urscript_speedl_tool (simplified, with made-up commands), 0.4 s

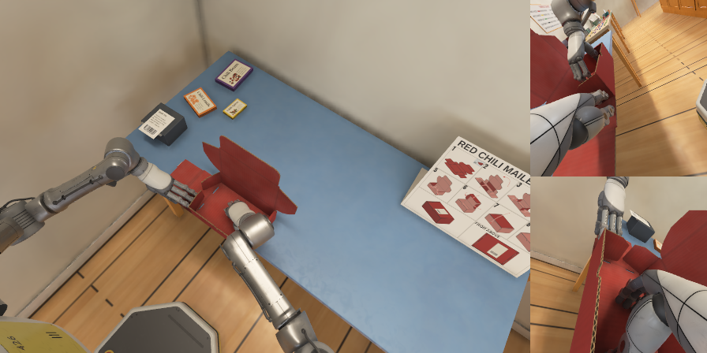R -57 1009 326, 2 100 -2, -51 3 86, 74, tips 11 6 134, 25 96 135, 6 96 135, -11 97 131. L -316 1023 435, 0 100 0, -94 0 35, 39, tips 30 -104 101, 29 -155 105, 6 -164 111, -19 -156 105. Base. Camera 1828, 3 89 45, 100 -3 0

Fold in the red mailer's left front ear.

right: speedl(in_tool([0.000, 0.000, 0.000, 0.00, 0.00, 0.00]), a=5)
right: rq_move(53)
right: set_thumb([0.000, 0.000, 0.000])
right: set_index([0.000, 0.000, 0.000])
right: set_middle([0.000, 0.000, 0.000])
right: set_ring([0.000, 0.000, 0.000])
left: speedl(in_tool([-0.027, -0.093, -0.015, -0.14, 0.01, 0.24]), a=5)
left: rq_move(157)
left: set_thumb([0.000, 0.000, 0.000])
left: set_index([0.000, 0.000, 0.000])
left: set_middle([0.000, -0.004, 0.000])
left: set_ring([0.000, 0.000, 0.000])
set_base([0.000, 0.000, 0.000])
